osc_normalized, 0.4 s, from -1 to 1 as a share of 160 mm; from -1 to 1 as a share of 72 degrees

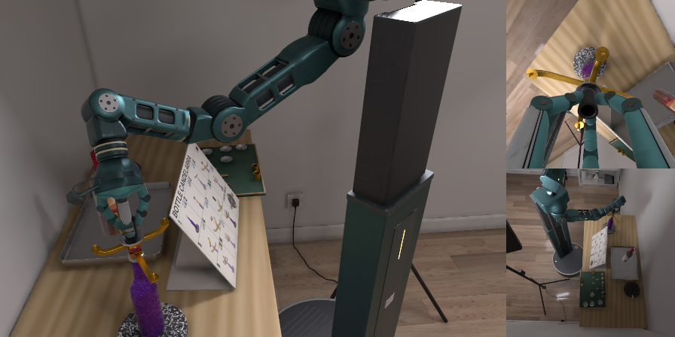R 168 565 349, 0 -1 -100, 91 -41 1, 20, tips 0 -22 152, 14 8 151, -15 9 152. Base. Camera -511 856 901, 61 -59 -52, -70 -71 -2

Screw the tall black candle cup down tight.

[-0.001, -0.001, 0.000, 0.002, -0.007, -0.652, 0.92, 0.000, 0.000, 0.000, 0.010, 0.004, 0.006, 0.000, 0.000, 0.000, 0.000, 0.000, 0.000]
